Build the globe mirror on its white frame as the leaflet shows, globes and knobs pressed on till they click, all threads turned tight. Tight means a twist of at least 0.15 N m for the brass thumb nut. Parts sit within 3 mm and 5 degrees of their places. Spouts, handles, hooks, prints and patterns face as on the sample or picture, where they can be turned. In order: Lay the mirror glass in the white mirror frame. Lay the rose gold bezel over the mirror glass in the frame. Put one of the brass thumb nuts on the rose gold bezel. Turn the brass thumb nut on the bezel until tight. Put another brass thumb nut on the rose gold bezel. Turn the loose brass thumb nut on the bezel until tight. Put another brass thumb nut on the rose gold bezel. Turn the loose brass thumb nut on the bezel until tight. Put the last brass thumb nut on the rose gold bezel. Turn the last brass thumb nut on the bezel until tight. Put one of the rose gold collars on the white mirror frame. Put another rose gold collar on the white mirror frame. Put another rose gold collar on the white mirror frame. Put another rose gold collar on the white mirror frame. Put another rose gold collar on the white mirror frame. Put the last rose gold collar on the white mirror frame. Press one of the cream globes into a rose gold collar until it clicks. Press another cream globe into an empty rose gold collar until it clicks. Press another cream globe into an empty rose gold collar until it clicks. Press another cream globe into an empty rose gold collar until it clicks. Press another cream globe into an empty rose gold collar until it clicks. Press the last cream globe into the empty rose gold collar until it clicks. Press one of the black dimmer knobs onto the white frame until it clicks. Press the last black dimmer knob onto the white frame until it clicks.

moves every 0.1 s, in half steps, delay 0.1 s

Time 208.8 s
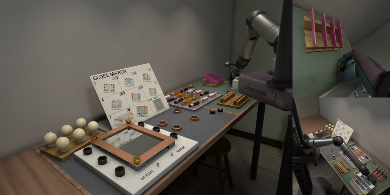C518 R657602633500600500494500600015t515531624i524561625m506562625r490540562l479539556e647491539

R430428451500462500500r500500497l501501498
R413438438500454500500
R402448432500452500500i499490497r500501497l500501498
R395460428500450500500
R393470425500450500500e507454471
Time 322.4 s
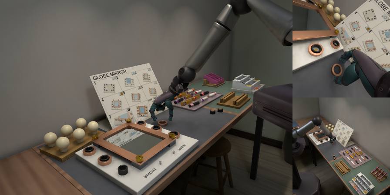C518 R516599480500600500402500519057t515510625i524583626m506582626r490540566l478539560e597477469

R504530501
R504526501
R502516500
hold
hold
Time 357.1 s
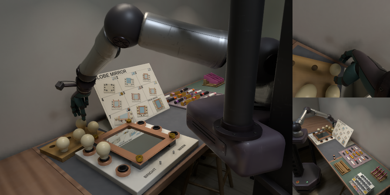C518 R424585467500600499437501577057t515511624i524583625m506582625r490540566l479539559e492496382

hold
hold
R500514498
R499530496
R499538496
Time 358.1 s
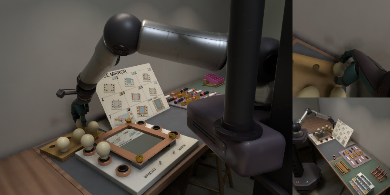C518 R423592466500600500437500577057t515511624i524583625m506582625r490540566l479539559e490501383

hold
hold
Rt500506500i500495500m500495500
R505498495
Ri500495500m500496500
Rt500504500i500495500m500496500
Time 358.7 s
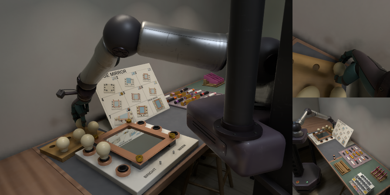C518 R423592466500600500437500577047t515516624i524578625m506578625r490540566l479539559e490501382

Rt500504500i500495500m500496500
Ri500495500m500496500
Rt500499500i499500500m500500501
Rt500507499i499497499m500497499r500500499l500500499
Rt501516498i499494499m500494498r500500497l501500497
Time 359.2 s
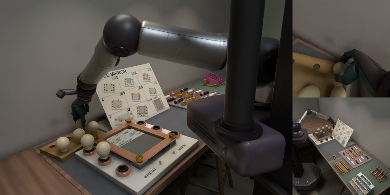C518 R423592466500600500437500577043t515517624i523574625m506575625r490540566l478539559e490501382

R502496499t501520496i499491498m500491497
R502488499r500500497l501501497
R502478499t501519496i499489498m500489497r500500497l501501497
R502464499r500500497
R502450499r500500497l500500498
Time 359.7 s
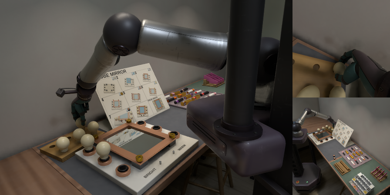C518 R423590466500600500437500577039t515519624i524573625m506574625r490540561l479540554e491499382

R505432497t501520496r500501497l500500498
R508418492502498500500
R520402478504494501500
R535396459505488503500r499501498l500501499
R556412436507486506500e557390448
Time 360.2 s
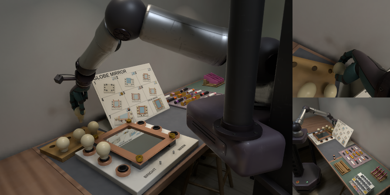C518 R427571462498600502434497575039t515519624i524573625m506574625r490541557l479540552e495487378

R575440416508484508500e573380450
R589474418508486508500t502520495r500502499l500501499e582380480
R596496430506486508500e592376530
R595510452505488503500e597384591
R581510475502490500500e596402634
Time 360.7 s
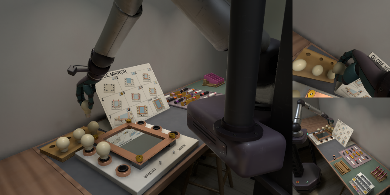C518 R444567448492600506427490568039t515519624i524573625m506574625r490543556l478542551e512460379

R564506492502492499500e589430645
R551502501
R547502504500492500500
R546502506500492500500
R563506520498490500500
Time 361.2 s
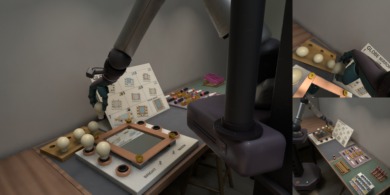C518 R455568449493600507424490564039t515519624i524573625m506574625r490543556l478542551e528450403

R587512539497488497500
R607516558493486494500
R617520567492486492500
R618522570492484490500
R618528570492484490500
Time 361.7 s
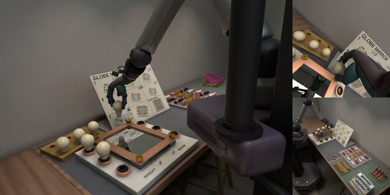C518 R476572461498600502417497556039t515519624i524573625m506574625r490543556l478542551e546449423

R606536562496486493500
R588548551497490497500
R558542533
R533526517
hold
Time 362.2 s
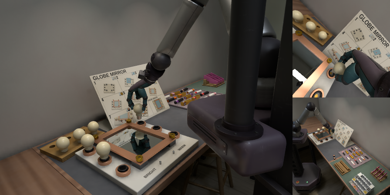C518 R490580469500600500414500551039t515519624i524573625m506574625r490543556l478542551e561455439

hold
hold
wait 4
R500504498
R501510496
R501512496
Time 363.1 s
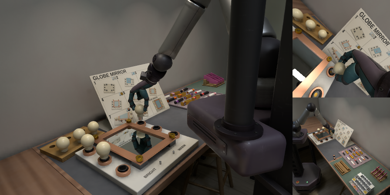C518 R490581469500600500414500552039t515519624i524573625m506574625r490543556l478542551e561456440

R501512496
R503514497
R503514497
R502510499
Rt503520496
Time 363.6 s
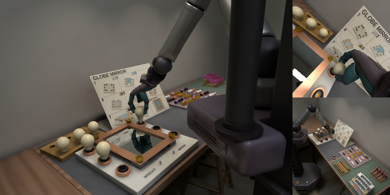C518 R490584469500600500414500552039t515519624i524573625m506574625r490543556l478542551e561458442

hold
hold
R502504499t502525494i499488498m499488497
R502510499t504538487i498481496m499482494r500500501
R502516499t504543483i498478494m499479492
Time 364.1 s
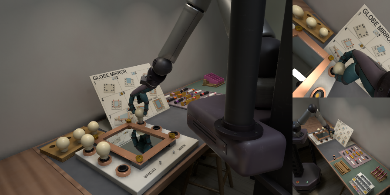C518 R490585469500600500414500552039t516520624i524573625m506574625r490543556l478542551e561459443

R502520500t504544482i498477493m500478492
R500524500i497476493m500477492r500500499
R500526500m500477491
R500534498t504545481i496478493
R502540499
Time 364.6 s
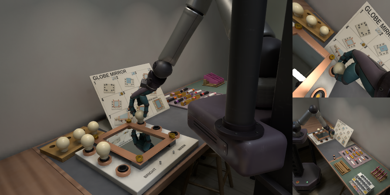C518 R490587469500600500414500552037t516519624i524571625m505572625r490543556l478542551e560461446

hold
R502538499
hold
hold
R502526499
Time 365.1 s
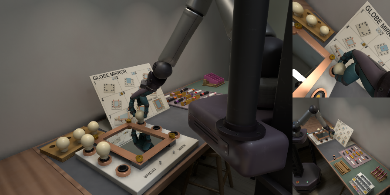C518 R490588469499600501414499552038t516518624i524570625m505571624r490543556l478542551e560462446

R502514499
R504504499
R505494497
R505494497
hold
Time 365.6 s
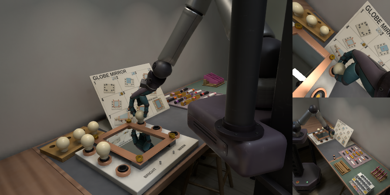C518 R490587469500600500414500551037t516519624i524571625m505572625r490543556l478542551e560460444

Rt504545482i497477493
R502496499
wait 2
Rt502524494i499488497m501488496
R502498499t500499500i500499500m500499500
Rt500498500i500502500m500502500
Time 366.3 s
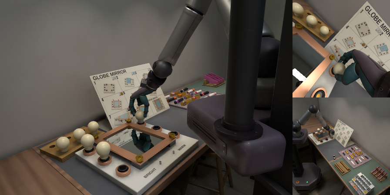C518 R490587469500600500414500552040t516518624i524572626m505573625r490543556l478542551e561460445

Rt500497500i499504500m499504500
Rt500491500i499510500m500510500r500499502l500499501
R500496498i500511500m501512500r500497503l501497503
R495474495t499495500i500506500m501505500r500498506l501498505
R485450488t499500500m501500500r500499504
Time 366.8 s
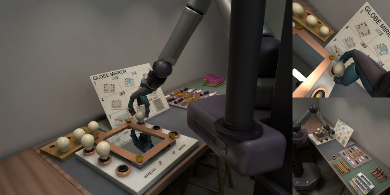C518 R490586469500600500414500552060t516509624i524584626m505585625r490540560l479539554e560460444

R458438471i500499500l500500502
R430444451r500500502l500500502
R407462437500498500500t500501500
R394480430500496500500r500500502
R389492426500486500500r500500502l500500502
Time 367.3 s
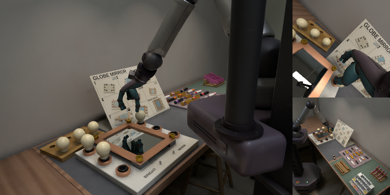C518 R476577459500600500414500551057t515511624i524583626m506583625r490540563l478539557e547452429

R387496426500478500500r500500502
R389500426502470500500r500500502
R389504426502468500500l501500501
R389506426502466500500
R387506426500466500500
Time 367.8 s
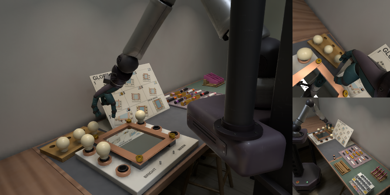C518 R452577445500600500406500533057t515511624i524583626m506583625r490540566l479539559e530456420

R389506424500466500500
R389508424500468502500
R391514427500468502500e431550472
R396520430500468502500
R412530440500474502500
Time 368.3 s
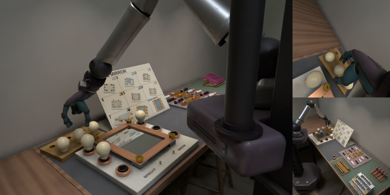C518 R427580428500600500400500508057t515511624i524583626m506583625r490540566l479539559e516465414

R433538454500482500500
R462532472500490500500
R481518485
hold
hold
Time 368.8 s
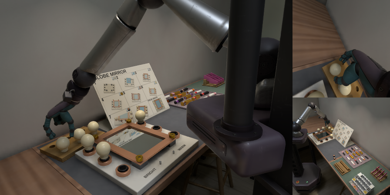C518 R419585424501600500400501502057t515511624i524583626m506583625r490540566l479539559e509472412

hold
hold
R503514497
R501530496
R501538496
R502534499
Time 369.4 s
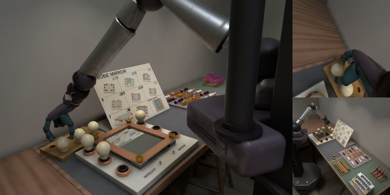C518 R419589423500600500400500502057t515511624i524583626m506583625r490540566l479539559e508475414

R502522499
hold
hold
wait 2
R503496497t500505500i500495500m500495500
R505496497
